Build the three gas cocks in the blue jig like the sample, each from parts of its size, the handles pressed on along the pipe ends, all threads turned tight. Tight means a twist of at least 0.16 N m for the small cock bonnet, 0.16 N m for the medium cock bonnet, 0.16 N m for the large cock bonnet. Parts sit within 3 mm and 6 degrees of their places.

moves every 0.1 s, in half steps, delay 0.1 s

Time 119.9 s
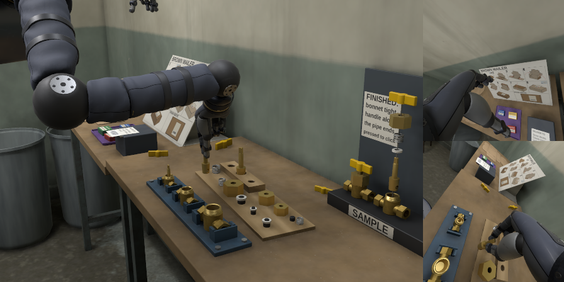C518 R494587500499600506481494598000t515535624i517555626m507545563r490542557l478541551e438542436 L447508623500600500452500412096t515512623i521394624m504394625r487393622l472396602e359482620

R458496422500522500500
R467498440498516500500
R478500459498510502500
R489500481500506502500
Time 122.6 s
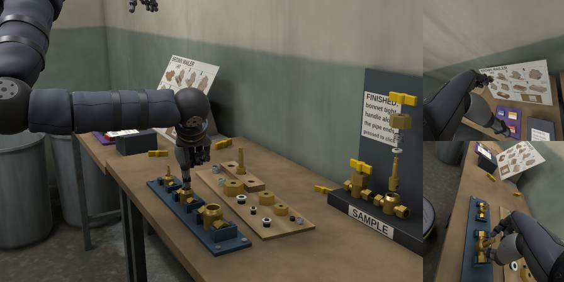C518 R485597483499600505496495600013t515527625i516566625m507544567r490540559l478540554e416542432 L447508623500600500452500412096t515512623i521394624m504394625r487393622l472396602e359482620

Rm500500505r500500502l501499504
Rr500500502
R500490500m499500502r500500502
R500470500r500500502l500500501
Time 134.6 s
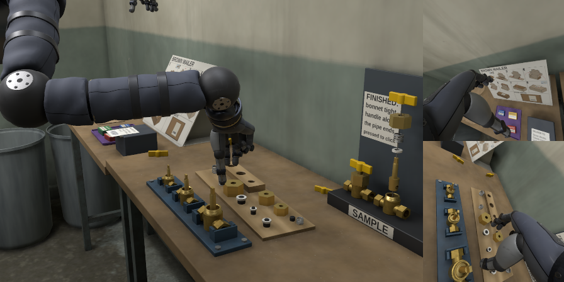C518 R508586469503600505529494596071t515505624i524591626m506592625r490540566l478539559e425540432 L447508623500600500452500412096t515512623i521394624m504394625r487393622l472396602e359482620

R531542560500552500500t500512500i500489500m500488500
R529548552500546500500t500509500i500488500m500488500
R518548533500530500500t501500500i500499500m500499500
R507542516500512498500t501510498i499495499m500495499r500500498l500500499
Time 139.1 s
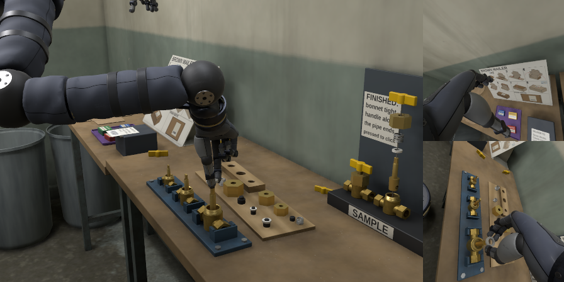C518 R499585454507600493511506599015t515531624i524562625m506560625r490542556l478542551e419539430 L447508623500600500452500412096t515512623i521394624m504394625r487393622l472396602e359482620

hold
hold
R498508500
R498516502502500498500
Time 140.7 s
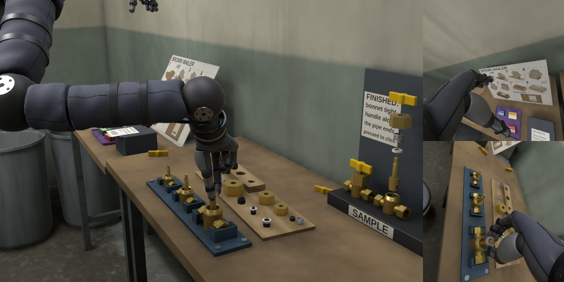C518 R499591454507600493511506599015t515531624i524562625m506560625r490542556l478542551e419541431 L447508623500600500452500412096t515512623i521394624m504394625r487393622l472396602e359482620

R502502496508500506500
R502504496519500509500
R502504498519500509500
R500506500512500505500
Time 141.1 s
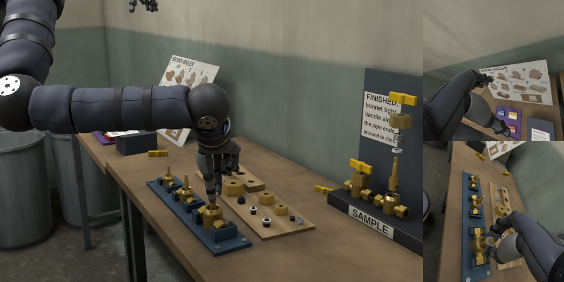C518 R500592453503600502511498599015t515531624i524562625m506560625r490542556l478542551e421541432 L447508623500600500452500412096t515512623i521394624m504394625r487393622l472396602e359482620

R498510500
R498514500
R498516500
R500516500
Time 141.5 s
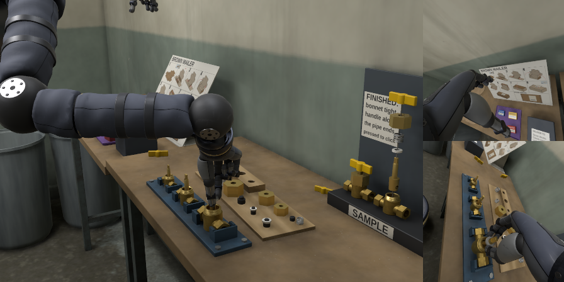C518 R499594453501600505511494599015t515531624i524562625m506560625r490542556l478542551e423542433 L447508623500600500452500412096t515512623i521394624m504394625r487393622l472396602e359482620

hold
hold
hold
hold
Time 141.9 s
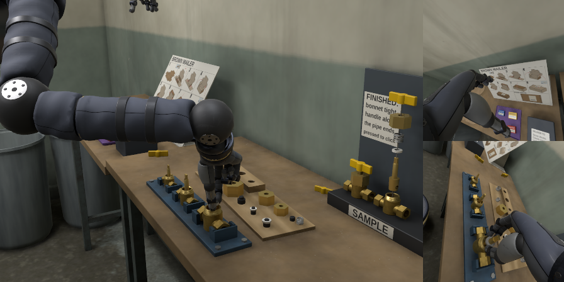C518 R500596453501600505511495599015t515531624i524562625m506560625r490542556l478542551e423542433 L447508623500600500452500412096t515512623i521394624m504394625r487393622l472396602e359482620

hold
Rt500506499i499498500m500497499
Rt500502500i500499500m500499500
Rt500499500i500501500m500501500
Rt500498500i500502500m500502500
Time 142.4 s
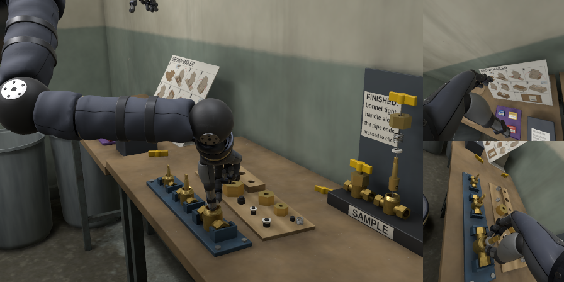C518 R499596453501600505511495599016t515530624i524562625m506561625r490542556l478542551e423542433 L447508623500600500452500412096t515512623i521394624m504394625r487393622l472396602e359482620

Rt500497500i500503500m500503500
Rt500496500i500504500m500504500
Rt500494500i500507500m500509500r500499502l501498502
Rr500498506l500499503
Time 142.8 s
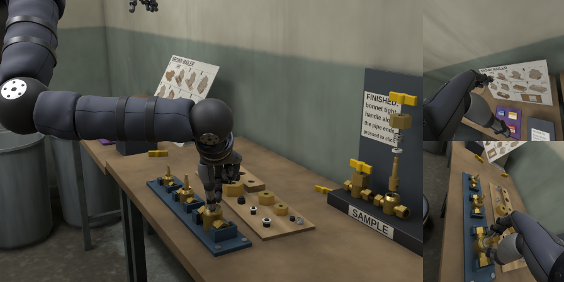C518 R499596453501600505511495599022t515527625i524565625m506564626r490542556l478542551e423542433 L447508623500600500452500412096t515512623i521394624m504394625r487393622l472396602e359482620

Rr500500505l500499504
Rr500499503l500499503
Rr500500502l501498504
Rr500500502
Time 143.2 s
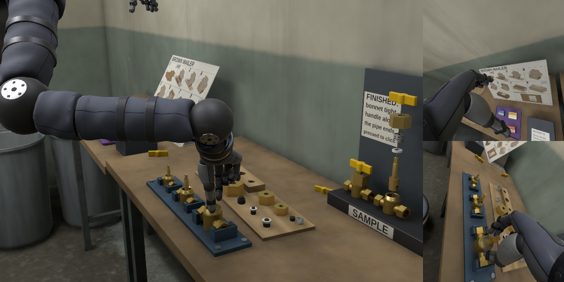C518 R499596453501600505511495599034t515523624i524571625m506571626r490541561l478540555e423542433 L447508623500600500452500412096t515512623i521394624m504394625r487393622l472396602e359482620

R500496500r500500502l501499504
R500480500r500500502l500500502
R500462500r500500502
R498450500r500500502
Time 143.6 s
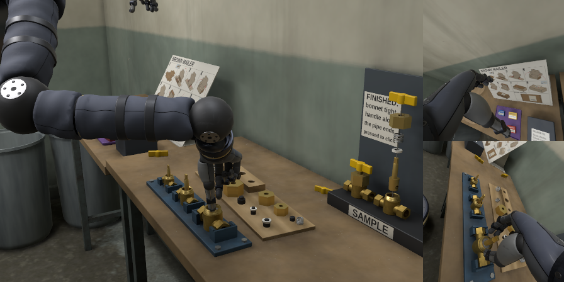C518 R500594453501600505511495599034t515522624i524571625m506572626r490541564l479539559e423542433 L447508623500600500452500412096t515512623i521394624m504394625r487393622l472396602e359482620

R502450502
R518466501500496502500
R540488504500492502500
R562522507500486500500
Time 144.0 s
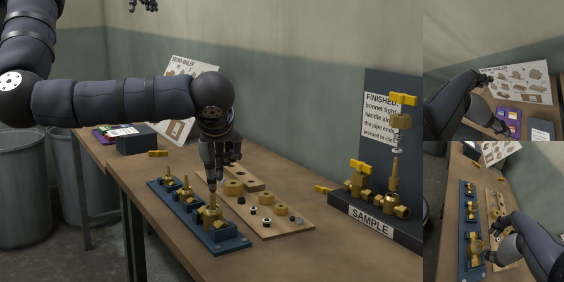C518 R501585453501600505510495599034t515522624i524571625m506572626r490541566l478539559e424539431 L447508623500600500452500412096t515512623i521394624m504394625r487393622l472396602e359482620

R578552506500482500500
R584562505500482500500
R578560506500482500500
R560546505498486498500
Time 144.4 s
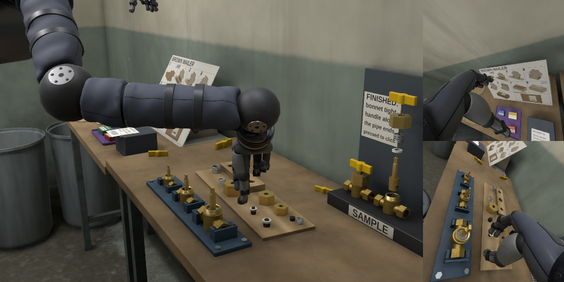C518 R517594455499600506498494600034t515522624i524571625m506572626r490541566l478539559e444538436 L447508623500600500452500412096t515512623i521394624m504394625r487393622l472396602e359482620

R540530502498492498500
R520516501
R506504500500498500500
hold
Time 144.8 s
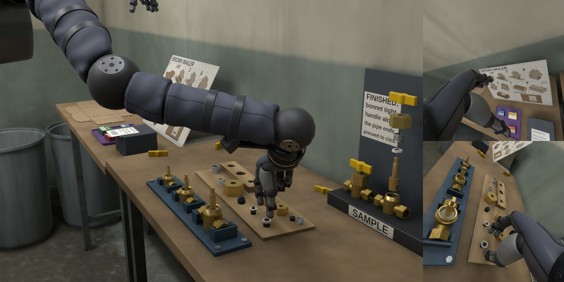C518 R527601456499600505491495599034t515522624i524571625m506572626r490541566l478539559e459535444 L447508623500600500452500412096t515512623i521394624m504394625r487393622l472396602e359482620

hold
R498514500
R498528500
R498532500
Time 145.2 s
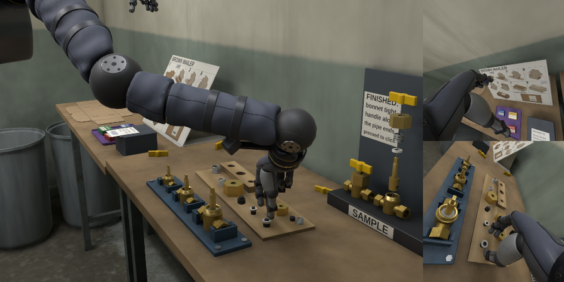C518 R526602456499600505490495599034t515522624i524571625m506572626r490541566l478539559e460535444 L447508623500600500452500412096t515512623i521394624m504394625r487393622l472396602e359482620

R498528500
R498518500
hold
hold
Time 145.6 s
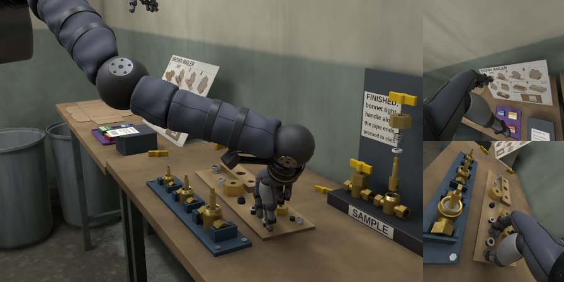C518 R526608456499600505490495599034t515522624i524571625m506572626r490541566l478539559e462536447 L447508623500600500452500412096t515512623i521394624m504394625r487393622l472396602e359482620

hold
Rt500505500i500495500m500494500
hold
Rt500505500i500495500m500494500
Rt500505500i500495500m500494500
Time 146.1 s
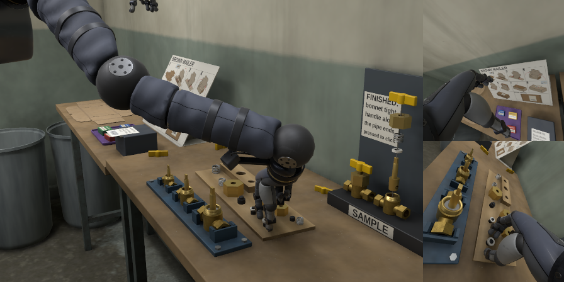C518 R526608456499600505490495599027t515526624i524568625m506567626r490541566l478539559e462536447 L447508623500600500452500412096t515512623i521394624m504394625r487393622l472396602e359482620

Rt500504500i500495500m500494500
Rt500504500i500495500m500494500
Rt500504500i500495500m500494500
Rt500505500i500495500m500494500
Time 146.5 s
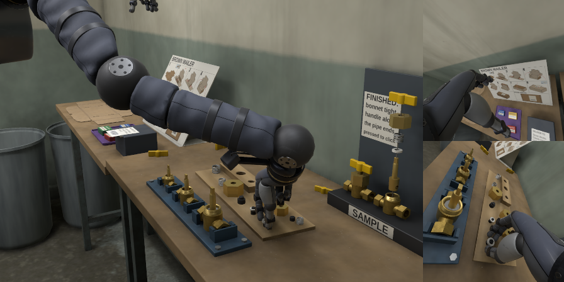C518 R526608456499600505490495599015t515531624i524562625m506560626r490541566l478539559e462536447 L447508623500600500452500412096t515512623i521394624m504394625r487393622l472396602e359482620

Rt500500499i500494500m500499499
hold
Rt500507498i499498499m500495498
Rt501511498i498498498m499493498r500500497l501501498
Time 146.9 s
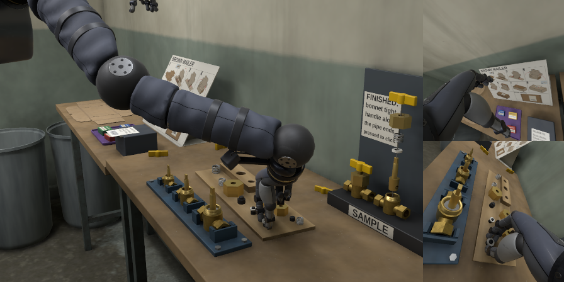C518 R526608456499600505490495599012t515531625i525558626m507559626r490541566l478539559e462536447 L447508623500600500452500412096t515512623i521394624m504394625r487393622l472396602e359482620

R500492500t501509499i499499499
R500476500i499497499m500495498r500500497l501501497
R492464504t500507498r500500497
R479458513l500500498
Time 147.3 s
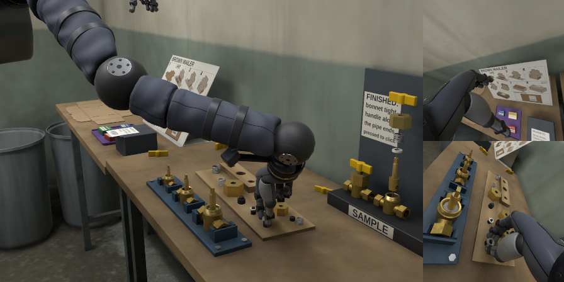C518 R526606456499600505490495599010t516533625i524558626m506557626r490541563l479540557e461536446 L447508623500600500452500412096t515512623i521394624m504394625r487393622l472396602e359482620

R457460526504500502500r500500497l500500498
R436470540506500504500
R425478548508500504500t500509498m499495498r500501498l500501498
R423478552508500504500t500510498i499496499r500501498l500501498
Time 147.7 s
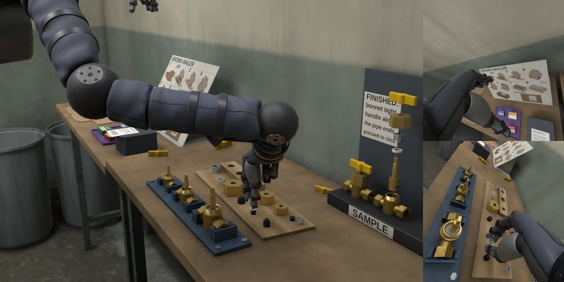C518 R517598461498600507490493599010t515532625i524558626m507557626r490541560l479540554e448539439 L447508623500600500452500412096t515512623i521394624m504394625r487393622l472396602e359482620

R421480552508500504500t500510497r500501498e423518486
R421480552508500504500r500501498l500501498
R425480550508500506500m500494498r500501498
R429480548508500506500i499495498
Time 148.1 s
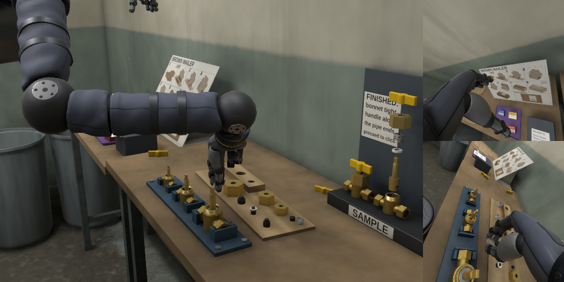C518 R500593472496599512491487599010t515533625i524558626m506558626r490542558l478541552e431544436 L447508623500600500452500412096t515512623i521394624m504394625r487393622l472396602e359482620

R438484542506500504500
R454488531504500502500
R471494518504500502500t499508498i499497499m500495498
R488498507t499507498
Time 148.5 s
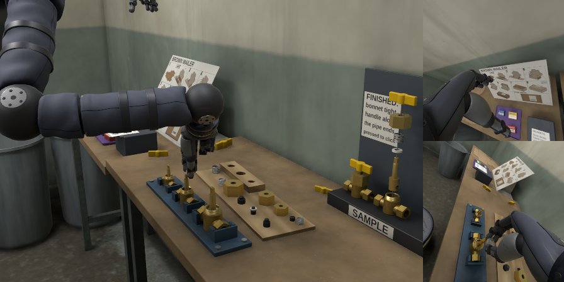C518 R486590481494598516491483598010t515533624i524557625m506557626r490542556l478542551e419546436 L447508623500600500452500412096t515512623i521394624m504394625r487393622l472396602e359482620

Ri500497499r500500501l501499501
Rt500507498
hold
R500504500
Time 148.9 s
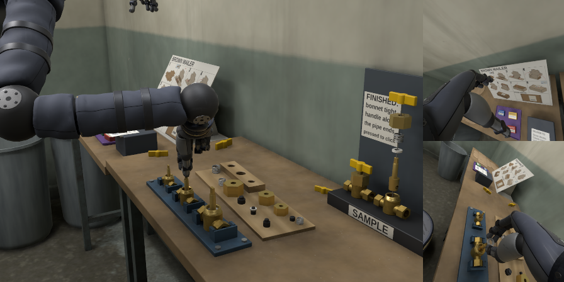C518 R485590482493598518491482598010t514532624i524557625m507557626r490542557l479541552e417546436 L447508623500600500452500412096t515512623i521394624m504394625r487393622l472396602e359482620

R500512502
R502516502
R502512500
R500506500
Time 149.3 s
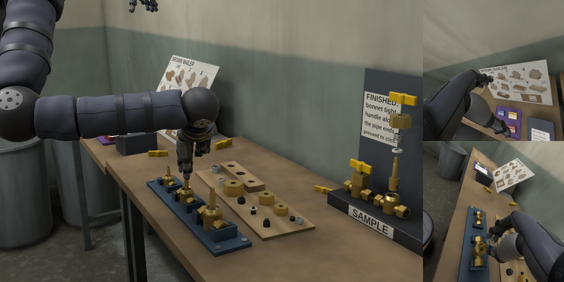C518 R485592482493598518491482598010t514532624i524557625m507557626r490542557l479541552e418547437 L447508623500600500452500412096t515512623i521394624m504394625r487393622l472396602e359482620

hold
R500504500
R500512498
R502514498
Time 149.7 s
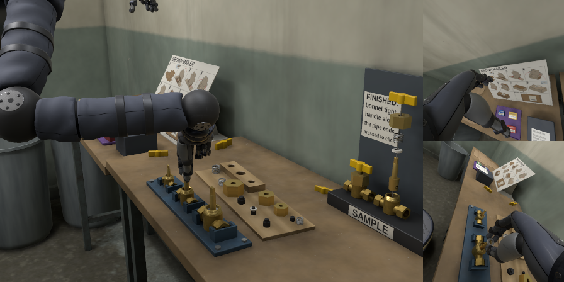C518 R485593482493598518491482598010t514532624i524557625m507557626r490542557l479541552e418547437 L447508623500600500452500412096t515512623i521394624m504394625r487393622l472396602e359482620

R502508500
R500504500
R498502502
R496502504
